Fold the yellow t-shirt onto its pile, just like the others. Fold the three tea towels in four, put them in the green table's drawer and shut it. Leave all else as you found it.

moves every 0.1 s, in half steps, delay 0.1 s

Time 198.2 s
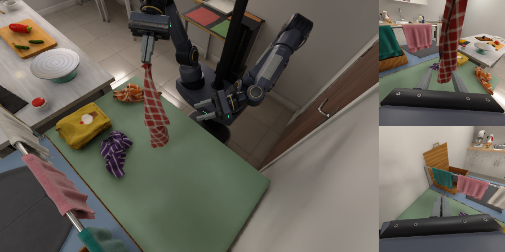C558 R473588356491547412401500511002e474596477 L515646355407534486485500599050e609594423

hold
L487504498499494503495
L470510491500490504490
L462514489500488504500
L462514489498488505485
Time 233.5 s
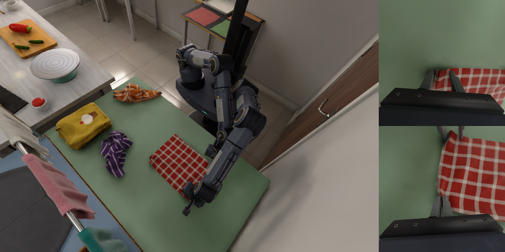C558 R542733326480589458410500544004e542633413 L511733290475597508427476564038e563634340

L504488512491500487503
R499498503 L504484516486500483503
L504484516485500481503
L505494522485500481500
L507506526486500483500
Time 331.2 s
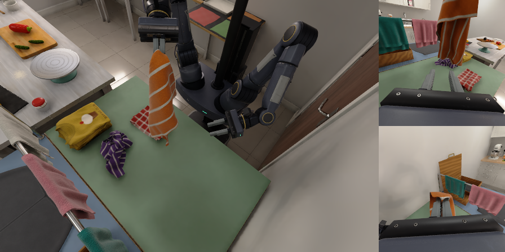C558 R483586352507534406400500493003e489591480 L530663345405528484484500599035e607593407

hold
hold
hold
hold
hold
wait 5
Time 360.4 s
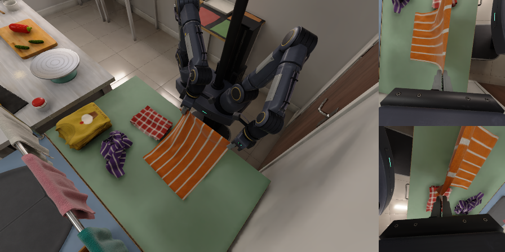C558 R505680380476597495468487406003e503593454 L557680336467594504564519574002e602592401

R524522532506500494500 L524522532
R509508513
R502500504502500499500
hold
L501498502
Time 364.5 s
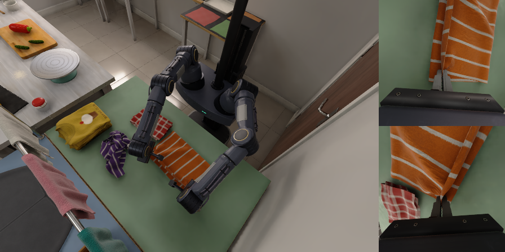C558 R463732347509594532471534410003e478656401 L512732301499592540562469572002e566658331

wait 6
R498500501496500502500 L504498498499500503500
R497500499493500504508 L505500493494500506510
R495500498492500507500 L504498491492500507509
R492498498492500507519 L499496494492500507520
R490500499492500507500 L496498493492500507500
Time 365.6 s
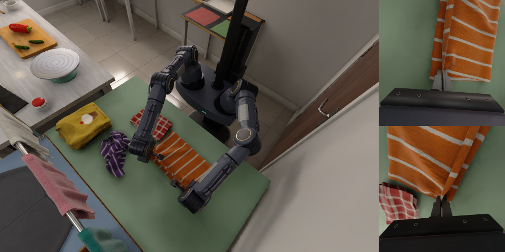C558 R462732346506596529470529409008e478653402 L512732299496593537564474573002e569656331

R491498496492500507508 L493498495492500507520
R488496491491500509500 L487496489490500507500
R482496484490500510500 L482494484490500510500
R479496482488500511500 L481494481488500511500
R477496483486500512500 L481496481488498511503
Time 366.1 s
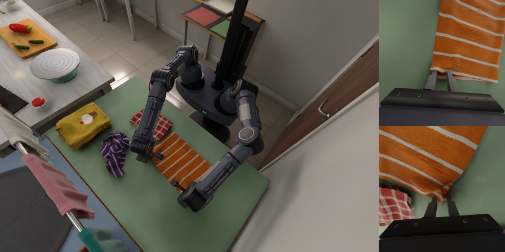C558 R458732343499598521468520407024e479650403 L509732296489595529565485574023e570655331

R478496480486498512500 L481496481488500511500
R479494482487502509504 L482494483487498509500
R489484492486514503500 L491482491488486504500
R497470504484526495505 L501470502489472497503e519466506
R504462507482530492500 L506464506490464494500
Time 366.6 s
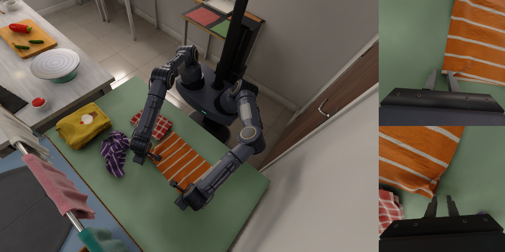C558 R454730339494599509461506408026e478643405 L505730291482597518560496580029e573650332

R504462507482532492500 L506464506491462491500
R505464509481534490500 L506468506493462492500
R508466514482534492500 L505472509494462494500
R511470524485534494500 L507480508498462496500
R515470533488536495503e512442535 L505486509501460497503
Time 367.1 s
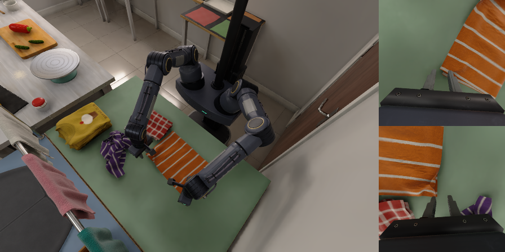C558 R455721341501600494437496423029e475629414 L507722292483598506531499595029e576639336

R517474541489536497500 L506490511501460497500
R518476542490536499504 L504490512501462497500
R518478545492538498500 L506490511504462498500
R518478545492538498500 L506490511504462498500
R519478544492536498500 L506490511502462499500
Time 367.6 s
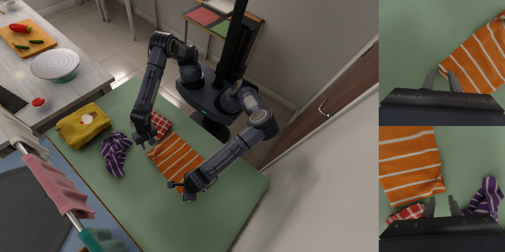C558 R460715351500599485415492448033e480614424 L508720294484599502496497600032e576634338

R519476547492536498500 L506490511501462497500
R518476545491536496500 L508492511503462496500
R518476545491538496503 L507490510503460496503
R518478545492538498500 L506490511502462499500
R520478546492538498500 L506490511502462499500
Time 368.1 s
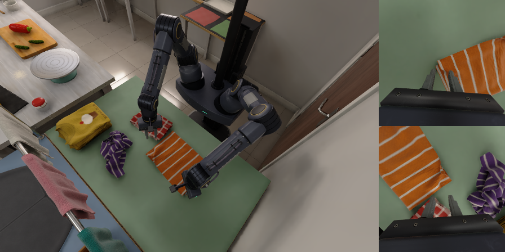C558 R464710361497597477402492480033e487604435 L510718296486599499462496592032e575628342

R520478546492536498500 L507490512502462499500e500488509
R518476545492536498500 L507490512503460496500
R518478545492536498500 L506490511501462497500
R517478543492536498500 L505490509502464499500
R511486528495522498500 L506494506502478499500
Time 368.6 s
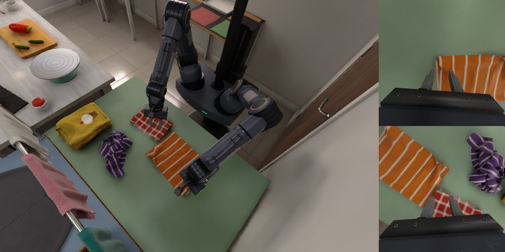C558 R469704374490595472401494516036e496596446 L511716299488599496431495572035e575624345

hold
L501500502500498500500
R499500503500500500500
hold
hold
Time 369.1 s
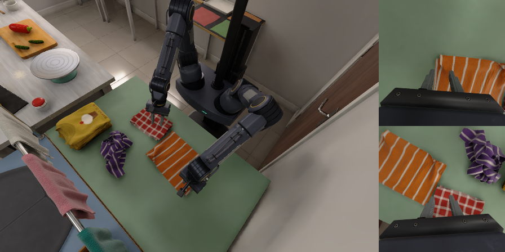C558 R470703375489595471402495520036e497596448 L512716299489599496428495569035e575624345

hold
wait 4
R533506482496508497500 L499502503
R569512463493518495500 L499506503
R588516452492522493500 L498510501498500501500
R589516454492524493500 L498510501
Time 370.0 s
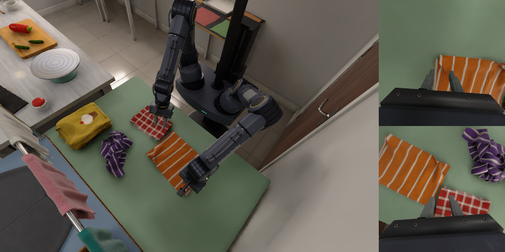C558 R479705370489594469404497528036e505597443 L512717299489599496428495569035e574624345

R585518456491522491500 L499510503
R586518453491522491497 L499510503
R583518455491522491500e573526467 L498510501497500499500
R584516454492522493500 L498510501
R584516454492522493500 L496510502
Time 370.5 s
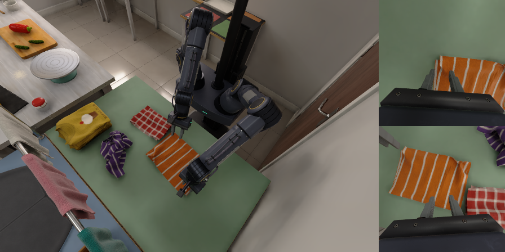C558 R500710358488593465412506546033e524603435 L511720299489599495428496569035e573625344

R584518454492522493500 L498510501498500501500
R581522452494520497500 L496510502
R578526451497518499500 L499510503
R575528450502514504500 L499510503
R571530450506514506500 L498510501498500501500
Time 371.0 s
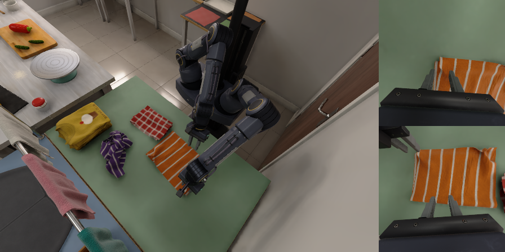C558 R521716345484592464422511561033e544617428 L511723299488599494428496569035e573627343

R568530449507512508500 L498508501
R567532448507512508497 L499510503
R567532448506512506500 L499510503e501510493
R566532450507512505500 L497510504498500501500e504512491
R543520470505508504500 Le503510494
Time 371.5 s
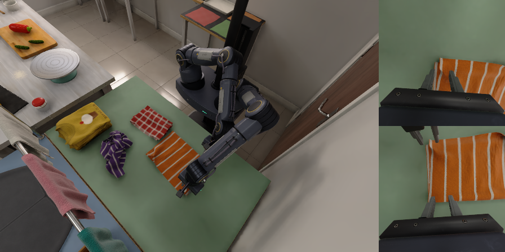C558 R539724332475593472429502570030e555639418 L510726299488599493428496569035e573628342

R517506489
hold
hold
hold
hold
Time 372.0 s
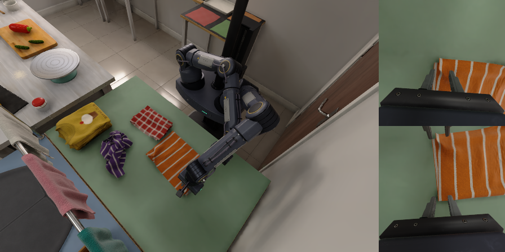C558 R543726329473593474430500572030e556642417 L510726299487599493428496569035e573628342

hold
hold
L498498501
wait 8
R496508502 L499510503
R495520503 L499520503
R494528501 L499528503
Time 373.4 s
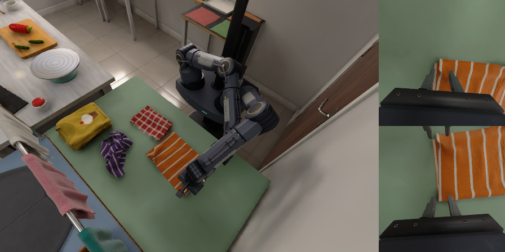C558 R543727329473593474430500572030e556643416 L510728298487599492428496569035e572630341

R494528501 L499528503
R494526501 L496528502
R495524503 L496522502
R496514502 L499514503
hold
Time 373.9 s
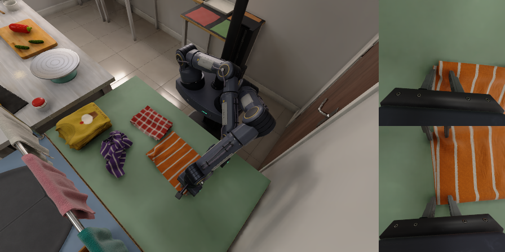C558 R541734328473593474430500572029e556646415 L509735298487599492428496569035e570633340

hold
R499502503500500500496 L501504502500500500495
hold
L499502503
hold
hold
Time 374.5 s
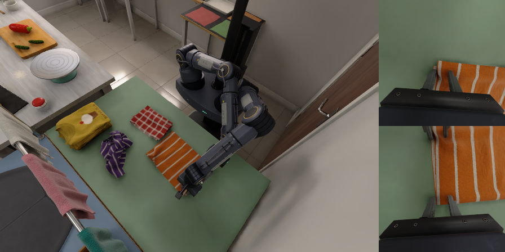C558 R541734328473593474430500572029e556646415 L509735298488599492428497569030e570633340

hold
hold
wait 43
R497502504500500500495 L500502504500500500494
hold
L498502505
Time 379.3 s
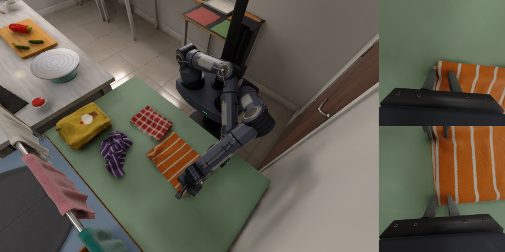C558 R541734328473593474430500572026e555646415 L509735298488599492428497569028e570633340

hold
R497502504500500500497 L498502505500500500497
hold
R499502503 L499502503
hold
R499502503501500502497 L499502503500500500497
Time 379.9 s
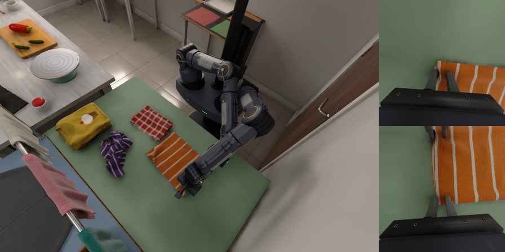C558 R541734328473593473430500572018e555646415 L509735298488599492428497569022e570633340

L499502503500500500497
L498502505501500502497
R499504503500500500497
hold
hold
